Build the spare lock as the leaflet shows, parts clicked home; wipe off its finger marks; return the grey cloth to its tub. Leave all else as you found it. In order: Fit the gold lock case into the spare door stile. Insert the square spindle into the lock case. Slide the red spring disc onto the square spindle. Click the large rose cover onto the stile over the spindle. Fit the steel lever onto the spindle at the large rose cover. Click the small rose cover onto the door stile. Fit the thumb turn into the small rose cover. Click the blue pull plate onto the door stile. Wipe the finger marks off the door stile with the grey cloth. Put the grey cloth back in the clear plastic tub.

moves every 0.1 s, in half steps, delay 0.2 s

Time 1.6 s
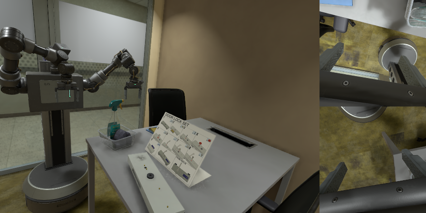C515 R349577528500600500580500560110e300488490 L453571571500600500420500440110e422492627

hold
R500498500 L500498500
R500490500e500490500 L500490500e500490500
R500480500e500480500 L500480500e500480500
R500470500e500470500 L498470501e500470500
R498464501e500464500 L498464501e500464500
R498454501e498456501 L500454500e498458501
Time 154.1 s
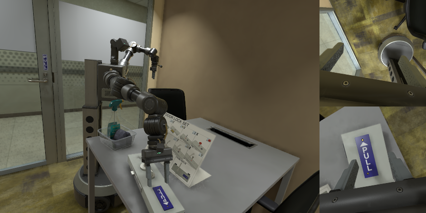C515 R504606383514591462407499463060e454532454 L487544732500600500511500401110e424465734

R497500499 B500500432
R497500499 B500500427
B500500422
B500500419
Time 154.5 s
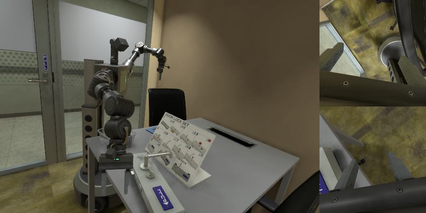C515 R465607366507591460402499480060e428532445 L508544714500600500494500400110e446465727

R497500500 L499500498 B500500419
B500500421
B500500424
R501498501 B500500429
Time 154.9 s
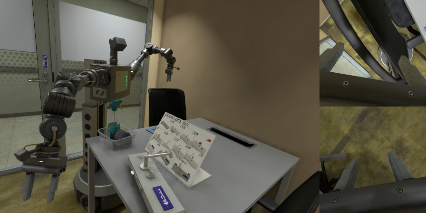C515 R408607356498591459400499503060e390532442 L530544684500600500471500404110e473465711

B500500437
L500500503 B500500446
R504498501 B500500455
B500500466
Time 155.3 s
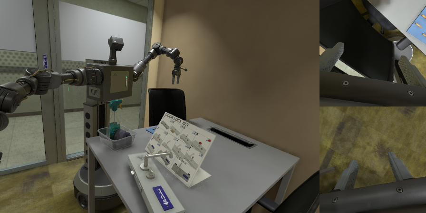C515 R356607359490591461403499523060e356532446 L543544654500600500452500412110e493465693

B500500479
R502500501500500500500 L500502504 B500500490
R504498500
R504498500 L500500504
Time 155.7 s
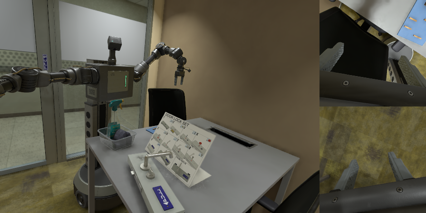C515 R331607364486591462406499533060e340532451 L548544638500600500443500418110e502465682

hold
hold
hold
R509502509502496501515
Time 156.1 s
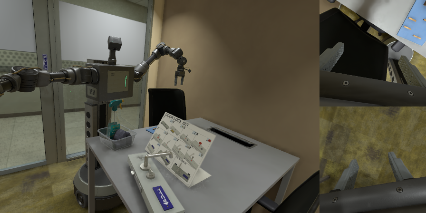C515 R330607364486591462406499534060e340532451 L548544638500600500442500418110e502465682

R521504520503492499500
R538506535505486498500
R553508547506482496500
R569512562508476497500
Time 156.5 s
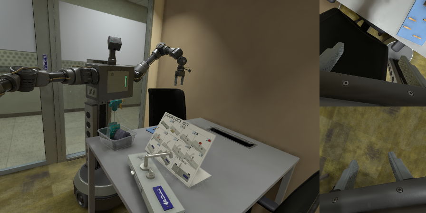C515 R332607366487592463405499531066e337532452 L548544638500600500442500418110e502465682

R579514574510472498500
R587516580511470496500
R590516584511470496500
R587514584511470496500
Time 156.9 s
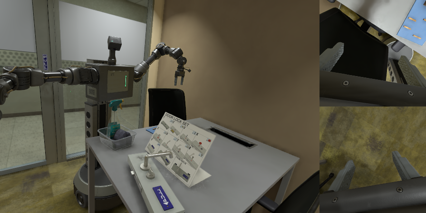C515 R346610378493594466401499516075e327532456 L548544638500600500442500418110e502465682

R587514584511470496500
R585512584510472498500
R586512586510474498500
R585510588510474498500
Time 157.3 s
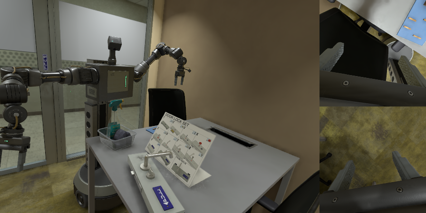C515 R364612395502596471400500494075e323534459 L548544638500600500442500418110e502465682

R584508587510476498500
R584506587510476498500
R585506590509476500500e539486481 Le500500500
R582502591509478500500e544482480
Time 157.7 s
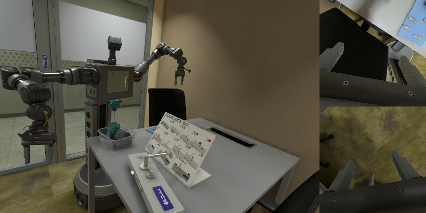C515 R381614412507597477403502476075e325533457 L548544638500600500442500418110e502465682

R581498588506480501500
R579496592508480502500
R577494592508480502500
R575492592508482502500
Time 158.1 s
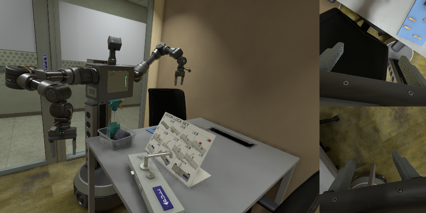C515 R398615430510598483408503462075e334530453 L548544638500600500442500418110e502465682

R574490593507482504500e585474478
R572486592507482504500e594470483
R571480594507484504500
R567478594507484504500
